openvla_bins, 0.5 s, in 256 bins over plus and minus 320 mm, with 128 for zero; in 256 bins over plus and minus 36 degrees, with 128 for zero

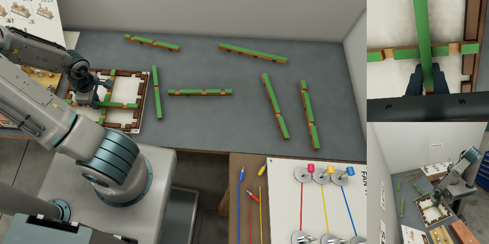R -318 -66 1020, 2 46 89, -8 89 -46, 14. Base. Camera 1762, -2 -46 -89

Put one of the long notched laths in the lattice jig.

128 130 132 128 128 128 0 128 128 128
